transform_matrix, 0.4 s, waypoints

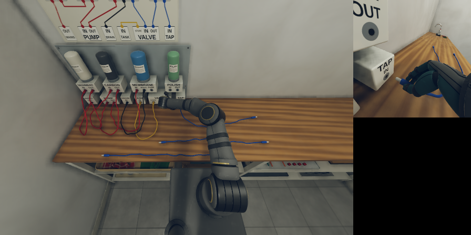R 616 128 897, 52 0 -85, 2 -100 0, 8, tips 15 29 104, 20 49 106, 5 50 105. Base. Head 0 52. Camera 15 159 1538, 61 0 -79, 0 -100 0
matrix: 0.852 0.015 0.523 0.616 0.015 -1.000 0.005 0.128 0.523 0.004 -0.853 0.897; gripper: 0.008; thumb: 0.015 0.029 0.104; index: 0.020 0.049 0.106; middle: 0.005 0.050 0.105
base: 0.000 0.000 0.000
head: -0.001 0.909

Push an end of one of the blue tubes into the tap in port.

matrix: 0.851 0.018 0.525 0.638 0.017 -1.000 0.007 0.128 0.525 0.003 -0.851 0.883; gripper: 0.000; thumb: 0.016 0.045 0.098; index: 0.018 0.040 0.102; middle: 0.005 0.042 0.101
